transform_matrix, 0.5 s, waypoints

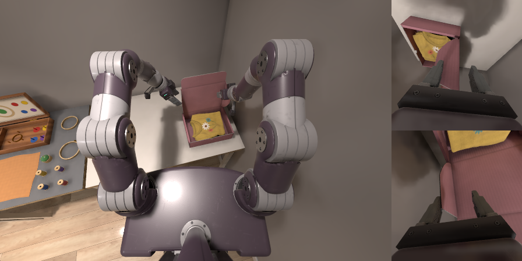R 563 -161 1017, 64 10 -76, -16 99 0, 70. L 544 99 1007, 12 -47 -88, 97 23 1, 62. Base. Head 0 62. Camera 8 0 1648, 47 0 -88, 0 -100 0
right matrix: -0.751 -0.164 0.640 0.563 -0.128 0.987 0.103 -0.161 -0.648 -0.005 -0.762 1.017; gripper: 0.070
left matrix: -0.198 0.973 0.115 0.544 0.853 0.229 -0.469 0.099 -0.483 0.005 -0.876 1.007; gripper: 0.062
base: 0.000 0.000 0.000
head: -0.002 1.081

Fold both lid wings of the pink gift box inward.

right matrix: -0.745 -0.171 0.645 0.562 -0.129 0.985 0.111 -0.156 -0.654 0.000 -0.756 1.017; gripper: 0.060
left matrix: -0.204 0.972 0.120 0.547 0.848 0.237 -0.474 0.096 -0.489 0.005 -0.872 1.008
